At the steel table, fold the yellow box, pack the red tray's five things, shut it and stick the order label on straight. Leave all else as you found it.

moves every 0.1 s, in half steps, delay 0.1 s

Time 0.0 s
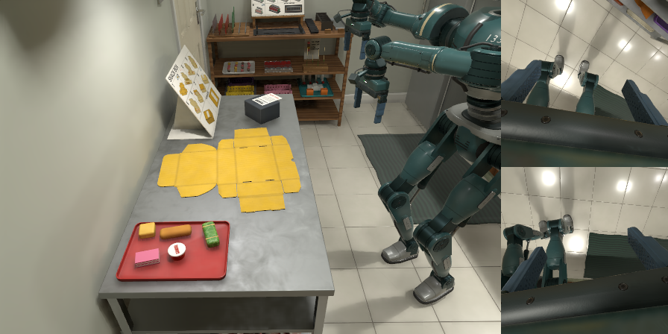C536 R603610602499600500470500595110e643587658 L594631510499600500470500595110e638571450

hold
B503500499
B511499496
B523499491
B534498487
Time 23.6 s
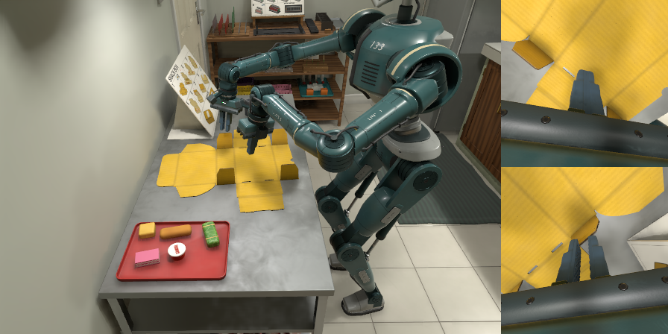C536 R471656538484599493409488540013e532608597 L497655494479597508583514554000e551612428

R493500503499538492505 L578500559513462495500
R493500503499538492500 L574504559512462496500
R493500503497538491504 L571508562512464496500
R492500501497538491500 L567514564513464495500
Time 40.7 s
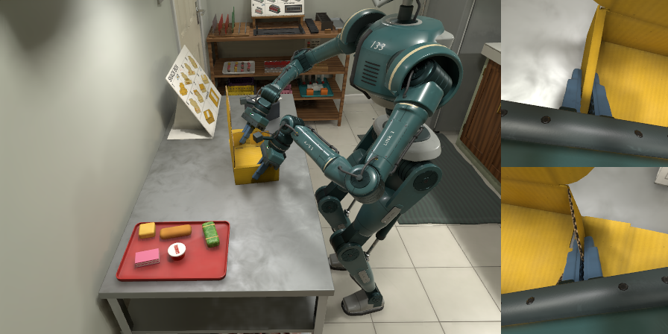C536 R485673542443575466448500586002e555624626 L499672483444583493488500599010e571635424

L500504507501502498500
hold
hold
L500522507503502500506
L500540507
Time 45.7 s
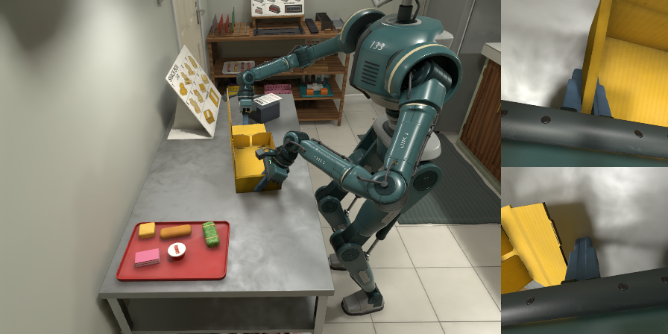C536 R489674563495586450491550586000e557621630 L501675471444583504489488599009e581632412

R502478477499502504500 L498502499493500500500
R501466474497504508500 L499502502492500501500
R502456470494506508514 L498502503492500501500
R503450468493506510507e500486510 L499502502492500501500
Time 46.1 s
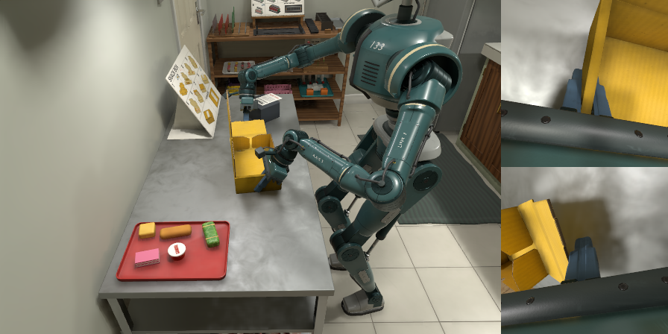C536 R490669557490585449490551586000e557620630 L501675471444583500489493599009e580632413

R502450465493506510517 L499504502492500501500
R503452461494506508500 L499504502492500501500
R504452456494506508525 L499504502491500499500
R504458449493506510500 L499504502
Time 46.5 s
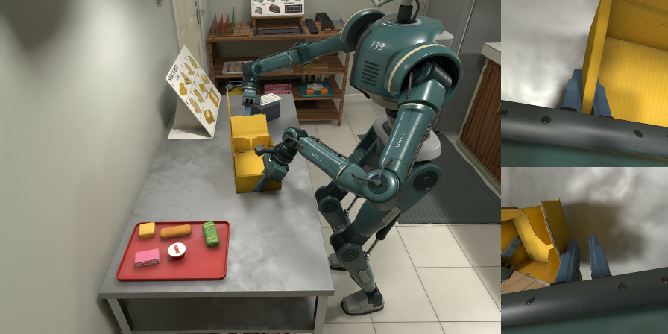C536 R491658550483582445491554584019e556618631 L501675471445583496490498599009e578632414

R505466445493506510520 L499504502496498502500
R506478439496506509500
R507490437496508509515 L500504500
R508504440496508509500
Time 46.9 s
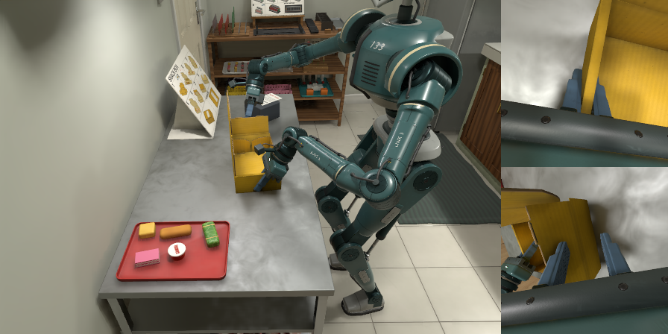C536 R492652538474578444491556582048e554619628 L501675471444583494489500599009e577633415

R507512444499506509509
R506518453500506510500
R504518459501508513500
R503522471508508513500
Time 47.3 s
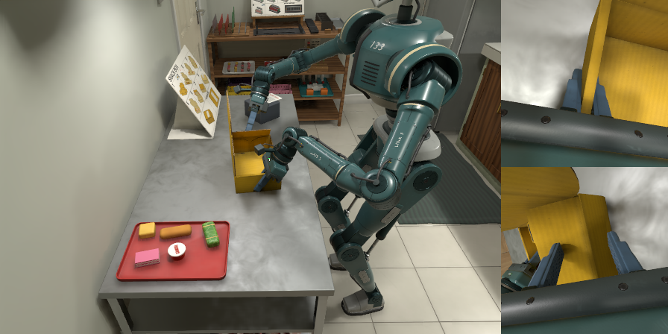C536 R493654527466576445491556582061e552624622 L501675471445583494489499599009e578633415

R503522478514506512500
R502524487519504511500
R501524491524504512494
R501524496526502511500
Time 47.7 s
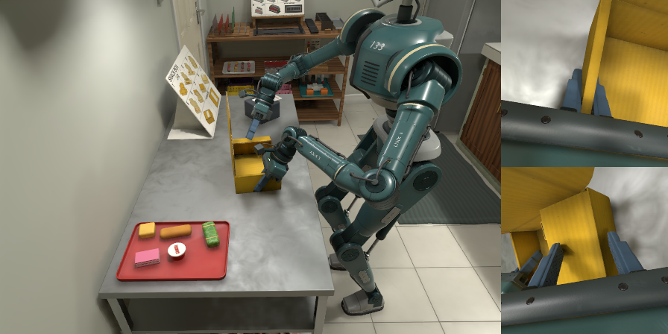C536 R494658523456577454490547588061e550627617 L501675471445583493489500599009e577633415

R500524497528502509488e480498469
R500526500529502508500
R499524504528502509483
R499526504526502508500
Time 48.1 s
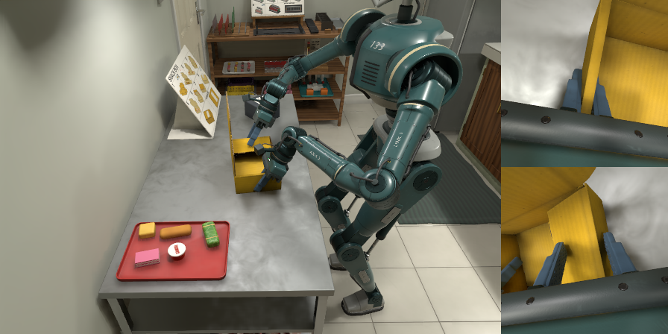C536 R494663523449581471489528595047e546627611 L501675471445583493489500599009e577633416

R500528503523500506496
R500532503519500504500
R500536503519500501497
R499538502519500501500
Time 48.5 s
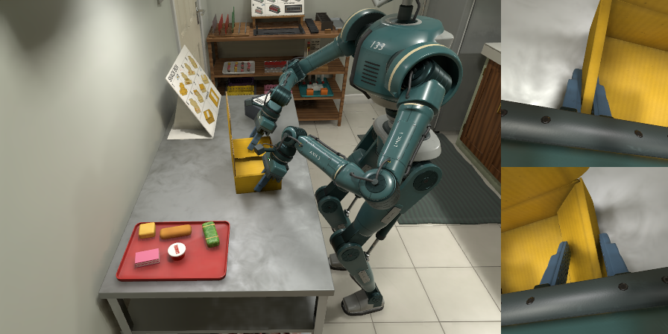C536 R494667523445582484489512599038e544628605 L501675471445583493488500599009e577633416

R499536502519500501492
R500528503513500499500
R502518501507498497489
R501510506
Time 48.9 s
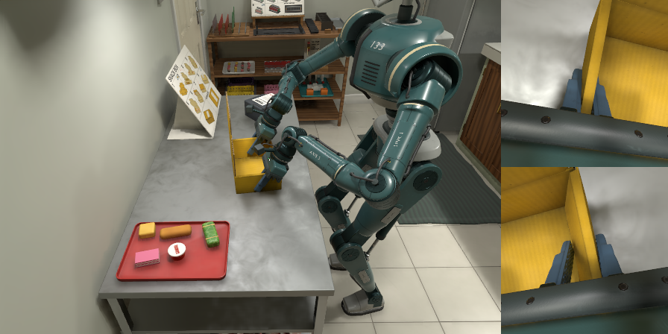C536 R493672524443582494490500599029e543629601 L501675471445584493488501599009e577633416

R501506508502500497490
R502502511504500498490
R499500512504500498490
R498500510504500498490
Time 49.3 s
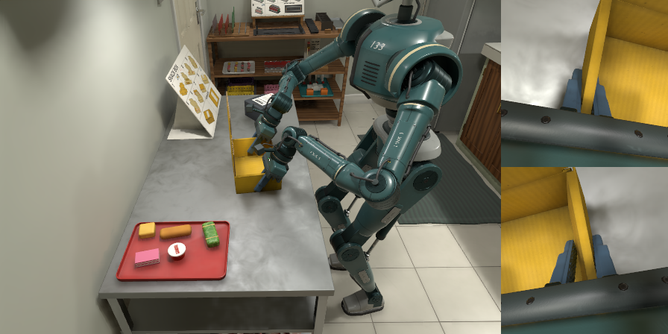C536 R494672525444582493489501599022e544629602 L501675471445583494489501599009e577633415

R498502506504500498490 L499502502500500503500
R499502504506500499491
R499502502504500501492
R500504500503500500493
